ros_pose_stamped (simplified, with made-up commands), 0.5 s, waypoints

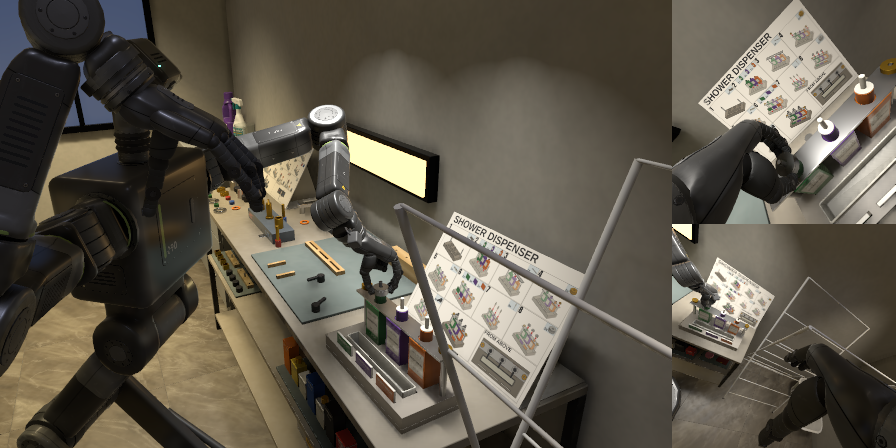R 322 -344 547, 0 0 -100, 89 45 0, 96, tips 15 -12 123, 21 106 124, 4 106 125, -13 107 122, -28 104 102. L 463 157 172, 0 1 -100, -89 -46 0, 28, tips 16 -26 124, 23 -69 125, 7 -70 125, -10 -43 56, -22 -42 51. Base. Camera 596 -845 736, -21 90 -37, 98 22 -2
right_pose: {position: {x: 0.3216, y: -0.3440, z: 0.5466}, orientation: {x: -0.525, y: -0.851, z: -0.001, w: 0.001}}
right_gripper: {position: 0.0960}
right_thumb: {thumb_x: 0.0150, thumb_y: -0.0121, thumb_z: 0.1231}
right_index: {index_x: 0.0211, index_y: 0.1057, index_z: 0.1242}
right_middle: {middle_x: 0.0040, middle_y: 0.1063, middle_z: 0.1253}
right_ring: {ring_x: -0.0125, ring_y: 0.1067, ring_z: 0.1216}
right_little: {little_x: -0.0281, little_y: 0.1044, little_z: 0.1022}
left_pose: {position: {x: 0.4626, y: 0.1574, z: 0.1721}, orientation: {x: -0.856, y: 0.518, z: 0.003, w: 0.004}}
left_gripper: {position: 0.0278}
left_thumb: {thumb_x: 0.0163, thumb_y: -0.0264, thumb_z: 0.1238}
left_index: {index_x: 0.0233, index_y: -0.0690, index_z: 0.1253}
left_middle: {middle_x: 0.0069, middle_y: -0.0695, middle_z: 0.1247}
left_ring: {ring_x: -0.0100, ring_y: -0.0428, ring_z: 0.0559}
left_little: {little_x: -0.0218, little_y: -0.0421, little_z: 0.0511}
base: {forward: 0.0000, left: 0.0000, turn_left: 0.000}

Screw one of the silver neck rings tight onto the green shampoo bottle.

right_pose: {position: {x: 0.3216, y: -0.3440, z: 0.5486}, orientation: {x: -0.526, y: -0.850, z: -0.001, w: 0.001}}
right_thumb: {thumb_x: 0.0149, thumb_y: -0.0120, thumb_z: 0.1231}
left_pose: {position: {x: 0.4602, y: 0.1589, z: 0.1701}, orientation: {x: -0.515, y: 0.857, z: 0.003, w: 0.005}}
left_gripper: {position: 0.0122}
left_thumb: {thumb_x: 0.0163, thumb_y: -0.0454, thumb_z: 0.1178}
left_index: {index_x: 0.0222, index_y: -0.0604, index_z: 0.1230}
left_middle: {middle_x: 0.0061, middle_y: -0.0581, middle_z: 0.1213}
left_ring: {ring_x: -0.0101, ring_y: -0.0431, ring_z: 0.0558}
left_little: {little_x: -0.0212, little_y: -0.0413, little_z: 0.0518}
base: {forward: -0.0001, left: -0.0002, turn_left: 0.000}
